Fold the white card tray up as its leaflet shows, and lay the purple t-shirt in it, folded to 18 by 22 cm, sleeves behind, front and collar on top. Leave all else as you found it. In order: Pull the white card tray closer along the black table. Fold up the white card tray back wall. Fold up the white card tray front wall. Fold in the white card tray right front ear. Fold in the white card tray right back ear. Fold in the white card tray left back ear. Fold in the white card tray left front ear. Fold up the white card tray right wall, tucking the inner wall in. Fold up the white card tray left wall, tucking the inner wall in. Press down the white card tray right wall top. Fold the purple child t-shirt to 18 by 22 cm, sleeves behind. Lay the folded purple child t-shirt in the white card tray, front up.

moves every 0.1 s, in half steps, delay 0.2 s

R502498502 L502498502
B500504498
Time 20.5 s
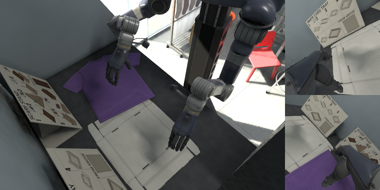C555 R467696421500600500443500418096t515488623i521606624m504606625r487607622l472604602e457686504 L528710350500600500557500582096t515512623i521394624m504394625r487393622l472396602e586712408

B502513491
L504500498 B504526483
R508498494 B506538475
B507548469
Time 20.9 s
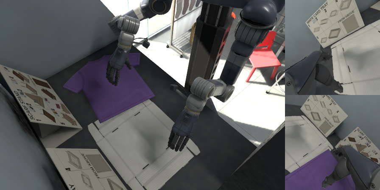C555 R468696421501600500441500419096t515488623i521606624m504606625r487607622l472604602e459686504 L528710349500600500558500581096t515512623i521394624m504394625r487393622l472396602e587712406

B509555465
B510559462
B510560461
B509558462
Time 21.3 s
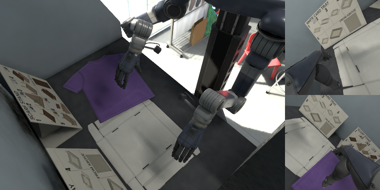C555 R480696414500600500434500425096t515488623i521606624m504606625r487607622l472604602e476686499 L533710336500600500566500575096t515512623i521394624m504394625r487393622l472396602e595712391

B508553466
B507546470
B506536477
B504524484
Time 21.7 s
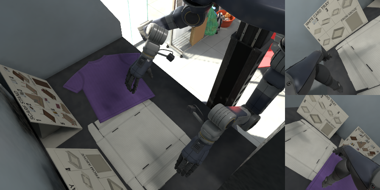C555 R492696406500600500426500433096t515488623i521606624m504606625r487607622l472604602e499686491 L535710323500600500574500567096t515512623i521394624m504394625r487393622l472396602e604712370

B501511492
hold
hold
hold
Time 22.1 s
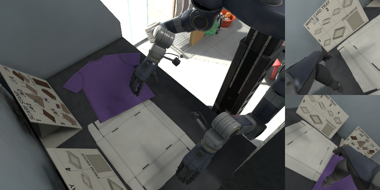C555 R496696403500600501423500436096t515488623i521606624m504606625r487607622l472604602e508686487 L536711318500600501577500564096t515512623i521394624m504394625r487393622l472396602e606712360

hold
hold
hold
hold
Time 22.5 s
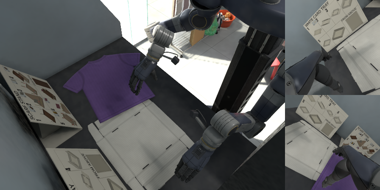C555 R495696404500600500423500436096t515488623i521606624m504606625r487607622l472604602e508686487 L535710319500600500577500564096t515512623i521394624m504394625r487393622l472396602e606712360

hold
hold
Li499500500m500510500r500504501
Li497500500m500534493r500524499l501512505
